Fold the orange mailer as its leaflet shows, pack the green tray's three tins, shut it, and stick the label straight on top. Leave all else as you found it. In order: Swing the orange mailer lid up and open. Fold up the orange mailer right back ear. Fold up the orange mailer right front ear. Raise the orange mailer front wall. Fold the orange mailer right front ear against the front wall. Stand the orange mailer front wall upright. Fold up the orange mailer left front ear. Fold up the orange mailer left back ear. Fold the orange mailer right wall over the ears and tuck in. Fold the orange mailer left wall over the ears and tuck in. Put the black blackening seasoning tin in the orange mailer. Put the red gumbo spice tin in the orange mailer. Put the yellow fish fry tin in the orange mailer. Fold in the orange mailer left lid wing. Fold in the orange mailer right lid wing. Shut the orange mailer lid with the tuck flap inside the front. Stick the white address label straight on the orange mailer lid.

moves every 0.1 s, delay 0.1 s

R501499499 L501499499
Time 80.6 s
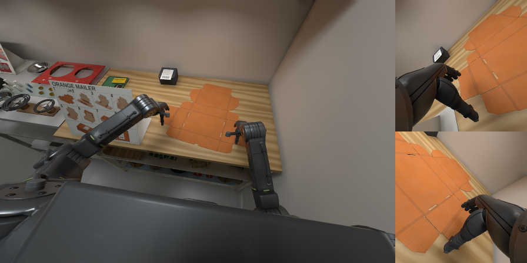C558 R549643335500600500514500599080t513490603i518589604m503590605r489590602l476588586e559625242 L458637358500600500486500401081t513510603i518411604m503410605r489410602l476412586e401597281 E508558

R514501499501502500500e515499499 L517503500499501500500
R534503498503505499500e539495495 L541508501498503500500
R552504498505508499500e550493490 L564513502498505501500
R563505498506510499500e546492486 L577515503497506501500
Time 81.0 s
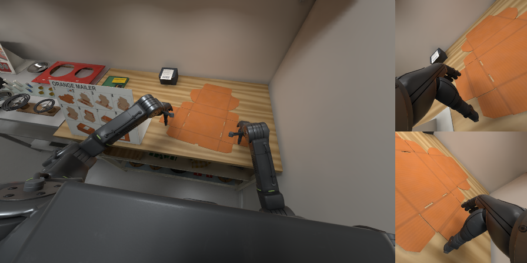C558 R558644335501600502519497598080t513490603i518589604m503590605r489590602l476588586e569624241 L468640359500600498483498401081t513510603i518411604m503410605r489410602l476412586e409600285 E508558

R567505498506510499500 L582515503497507501500
R566505498506510499500 L582515503497507501500
R553503498505508499500 L582515503497507501500
R533502498 L582516503497506501500
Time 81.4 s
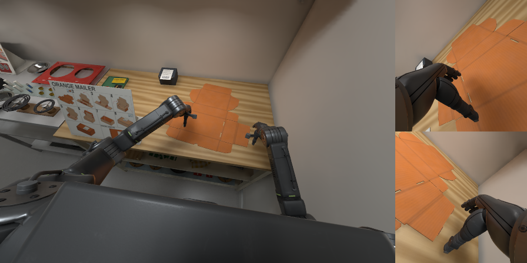C558 R577646335502600508529491595080t513490603i518589604m503590605r489590602l476588586e578622236 L493645360498600494476493403081t513510603i518411604m503410605r489410602l476412586e429605293 E508558

R515500498502503499500 L582516503497506501500e571495521
L582516503497506501500e570486522
L565512502498505500500e556484517
L540507501500504500500
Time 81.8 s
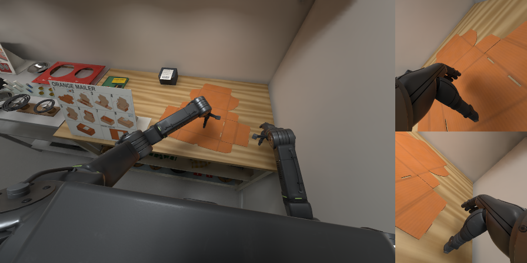C558 R581646335503599510531490594080t513490603i518589604m503590605r489590602l476588586e579622235 L519650361496599490470489405081t513510603i518411604m503410605r489410602l476412586e451602299 E508558

hold
R498499499 L504500499
hold
hold
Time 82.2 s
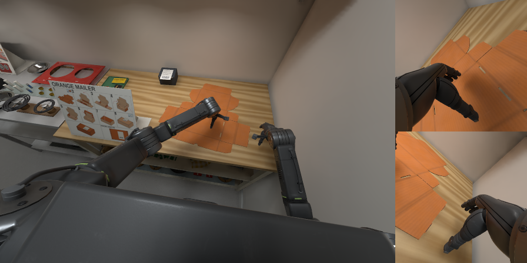C558 R581646335503599510531490594080t513490603i518589604m503590605r489590602l476588586e579622235 L523651361496599490468490406081t513510603i518411604m503410605r489410602l476412586e455601300 E508558

hold
hold
hold
L498499498
hold
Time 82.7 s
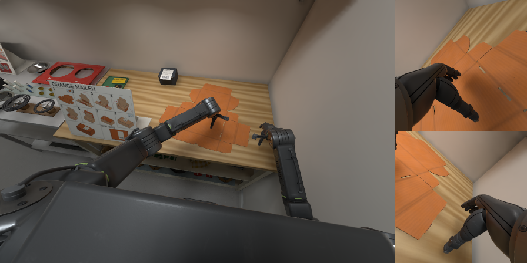C558 R581646335503599510531490594080t513490603i518589604m503590605r489590602l476588586e579622235 L523651361496599490468490406081t513510603i518411604m503410605r489410602l476412586e454601300 E508558

hold
R499499499
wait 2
R499498499 L499498499
R499493499e500494501 L499493499e501493501
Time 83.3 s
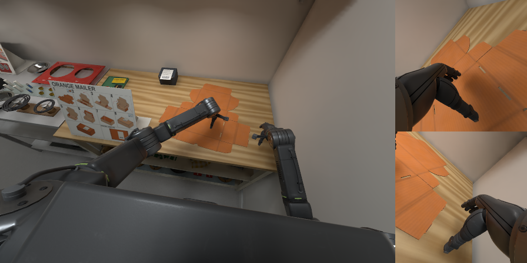C558 R581646335503599510531490594080t513490603i518589604m503590605r489590602l476588586e579622235 L523651361496599490468490406081t513510603i518411604m503410605r489410602l476412586e454602300 E508558

R499485499e500486501 L499485499e501485501
R499477499e500478501 L499477499e502477501
R499474498e500474501 L499474499e502473500
R499477498e500477501 L499477499e502476500
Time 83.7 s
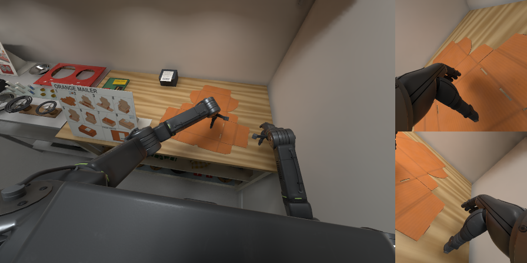C558 R581646334503599510531490594080t513490603i518589604m503590605r489590602l476588586e579622235 L523651361496599490468490406081t513510603i518411604m503410605r489410602l476412586e454601300 E508558

R499485499
L499493499
hold
hold
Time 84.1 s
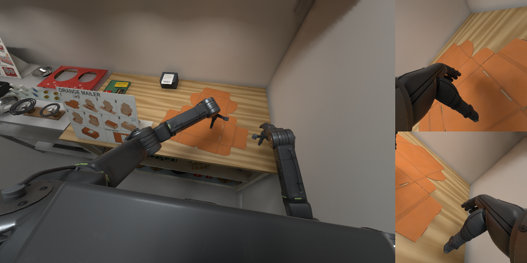C558 R581646335503599510531490594080t513490603i518589604m503590605r489590602l476588586e579622235 L523651361496599490468490406081t513510603i518411604m503410605r489410602l476412586e454601300 E508558

hold
hold
B502503501
B506511503
B513523506
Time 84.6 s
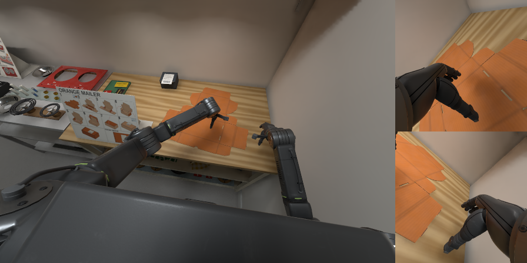C558 R581646335503599510531489594080t513490603i518589604m503590605r489590602l476588586e577622236 L522651362496599491468490406081t513510603i518411604m503410605r489410602l476412586e452601302 E508558

B519534509
B525544511
B528550513
B530553514
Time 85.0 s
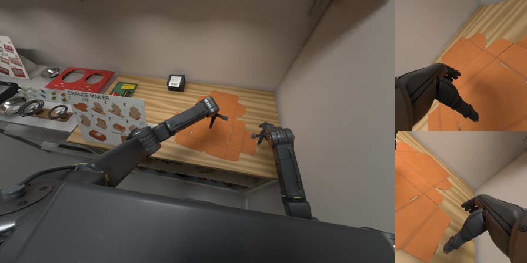C558 R580646335503599510531490594080t513490603i518589604m503590605r489590602l476588586e575622238 L522651362496599490468490406081t513510603i518411604m503410605r489410602l476412586e450601303 E508558

R501499497 B530554514
B528551513
B525545511
B520537509
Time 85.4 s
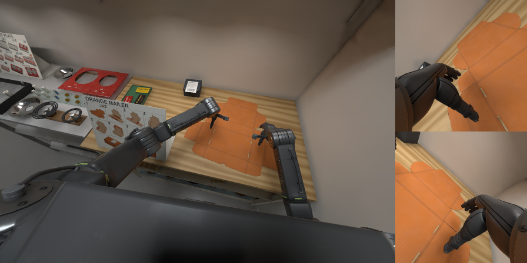C558 R581646334503599510531490594080t513490603i518589604m503590605r489590602l476588586e577622236 L523651361497599490468490406081t513510603i518411604m503410605r489410602l476412586e452601301 E508558

B515526507
B508514504
hold
hold
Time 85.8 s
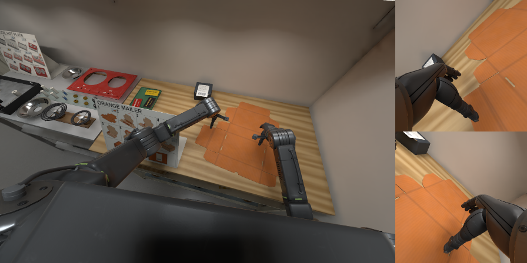C558 R582646333504599510531490594080t513490603i518589604m503590605r489590602l476588586e580622233 L524651360497599490468490406081t513510603i518411604m503410605r489410602l476412586e456601299 E508558

hold
hold
hold
hold
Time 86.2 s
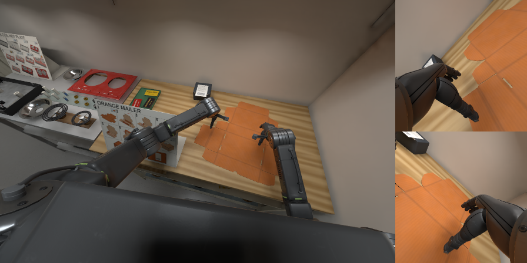C558 R581646335503599510531490594080t513490603i518589604m503590605r489590602l476588586e578622235 L523651361496599491468490406081t513510603i518411604m503410605r489410602l476412586e454601301 E508558

hold
hold
hold
hold
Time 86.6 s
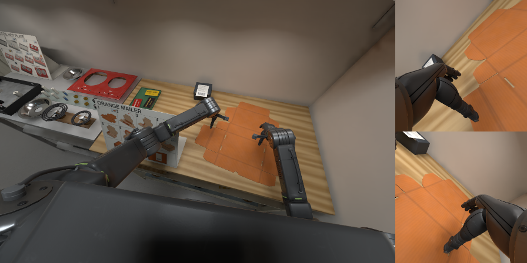C558 R581646334503599510531490594080t513490603i518589604m503590605r489590602l476588586e579622235 L523651361496599490468490406081t513510603i518411604m503410605r489410602l476412586e454601300 E508558

hold
hold
R523507490496502501500 L503513499500491500500
R548514479493503503500 L507524498500483499500
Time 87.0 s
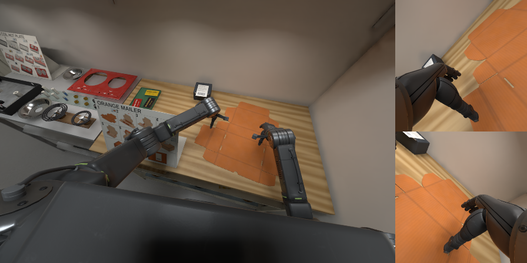C558 R581646334503599510531490594080t513490603i518589604m503590605r489590602l476588586e580622234 L523651361496599490468490406081t513510603i518411604m503410605r489410602l476412586e455602300 E508558

R569521471490505504500 L507524498500484500500
R577523469489506504500
R578523468489506504500
R573521470489505504500
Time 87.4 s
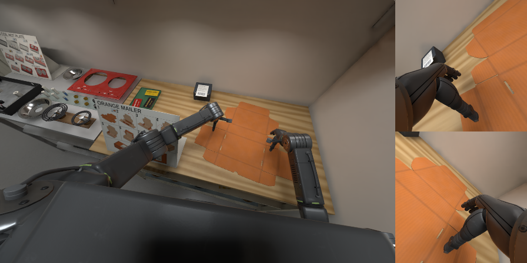C558 R602653326499600499536501593080t513490603i518589604m503590605r489590602l476588586e589617229 L525658361498599490483489402081t513510603i518411604m503410605r489410602l476412586e460603298 E508558

R552514478492504503500 L498500499
R529506487
R511501494
hold
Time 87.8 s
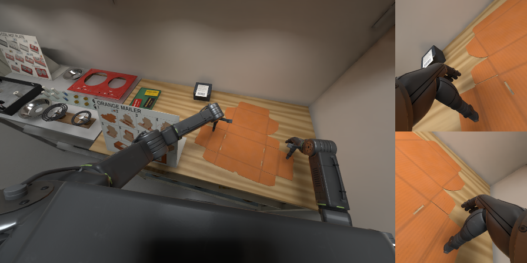C558 R618658319495599491540511591080t513490603i518589604m503590605r489590602l476588586e595614228 L525658361498599490483490402081t513510603i518411604m503410605r489410602l476412586e460603298 E508558

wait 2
Lt500501500i500499500
Lt500506498i500493497m500496498r500498499
Lt499513493i500486492m500490494r500493496l500496497
Lt500517489i500482488m500484490r500489493l499492495
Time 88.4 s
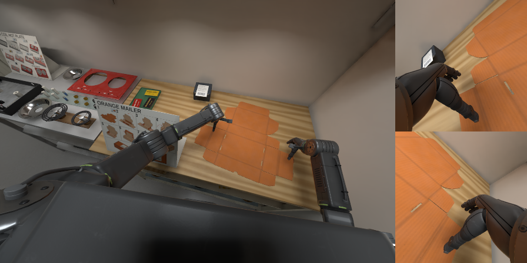C558 R619658319495599490540511591080t513490603i518589604m503590605r489590602l476588586e595614228 L525658361498599490483490402081t513514602i518407603m503408604r489409602l476412586e460603298 E508558

Lt499514489i500485488m500484489r500483488l498486488
Lt499508492m500489492l498485486
Li500496495m500494495r500491493
Lt500502498l499495494
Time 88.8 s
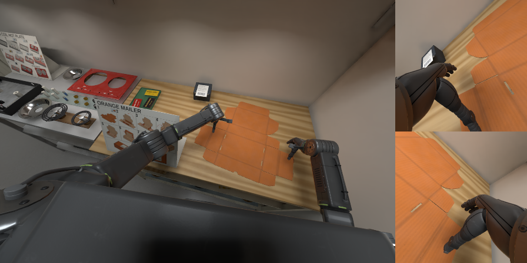C558 R619658319495599490540511591080t513490603i518589604m503590605r489590602l476588586e595614228 L525658361498599490483490402081t511530590i518391591m503391592r489392590l475397573e460603298 E508558

Lt501501499i500499499
Rt500499500i500501500
Rt500494498i500507497m500504498r500502499
Rt500487493i500515492m500511494r500508496l500504497
Rt499483489i500518487m500515490r500513492l499510492
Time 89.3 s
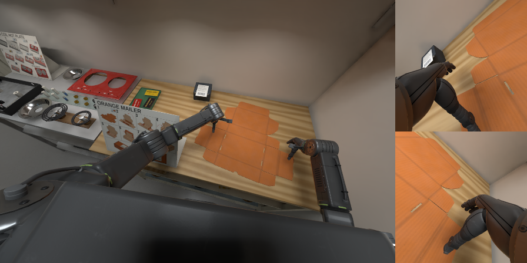C558 R619658319495599490540511591080t512486602i518593603m503592604r489591602l476588586e595614228 L525658361498599490483490402081t512531589i518390590m503389591r489389588l474395569e460603298 E508558

Rt499485488i500514489m500515489r500514491l499513489
Ri500510491m500511491r500513490l498514487
Ri500504496
Rt501499499r500505496l499504495
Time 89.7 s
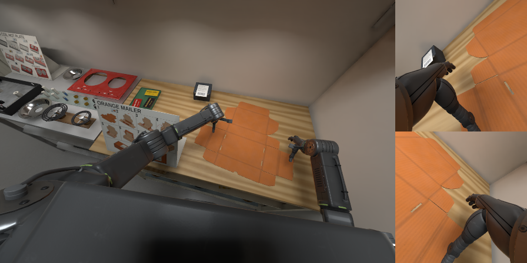C558 R619658319495599490540511591080t512469590i518610590m503609592r489608591l475602574e595614228 L525658361498599490483490402081t512531589i518390590m503389591r489389588l474395569e460603298 E508558

Rr500502498l499502497
R499504499t501505505i500493506m500494505r500493505l502494506 L499504499t500495505i500507505m500506505r500506505l502505506
R499514499t500510508i500488509m500489509r500487509l502492508 L499513498t500490509i500512509m500512509r500511509l502509510
R499522498t500511508i500487509m500488509r500488509l502493508 L499522498t500489508i500512509m500513509r500512509l502510510
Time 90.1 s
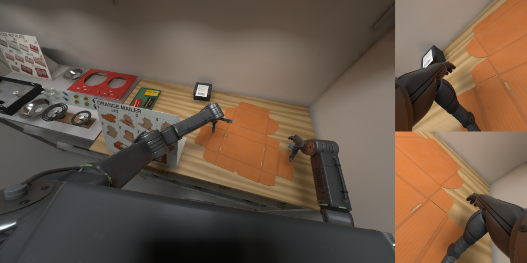C558 R619659319495599490540511591080t513472592i518606593m503607594r489607591l475601574e595614228 L525659361498599490483490402081t512529592i518393592m503392594r489392591l475397573e461603298 E508558

R499527498t500508505i500486508m500488508r500489508l500492507 L499527498t500492505i500512508m500513508r500513508l501511509
R499528497t500505503m500489507r500490506l500491507 L498528498t500495503i500511507m500511507l500509507
R498526497t500504502i500496503m500495503r500494503l500495504 L498526497t500497502i500506503m500505503r500505503l500505504
R498523497t500505503i500497502m500496502r500496502l500496503 L498523496t500496502i500504502m500504502r500504502l500503502
